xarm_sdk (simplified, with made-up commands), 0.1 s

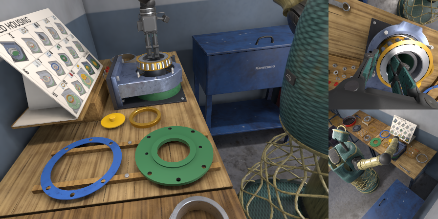R 647 -272 1002, -1 4 -100, -19 98 4, 34. Base. Camera 481 559 1266, 14 -82 -55, -99 -11 -9
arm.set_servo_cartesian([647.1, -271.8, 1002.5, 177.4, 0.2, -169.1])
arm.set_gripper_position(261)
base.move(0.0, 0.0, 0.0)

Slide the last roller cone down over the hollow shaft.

arm.set_servo_cartesian([646.4, -270.8, 1003.5, 177.3, 0.2, -169.1])
arm.set_gripper_position(361)
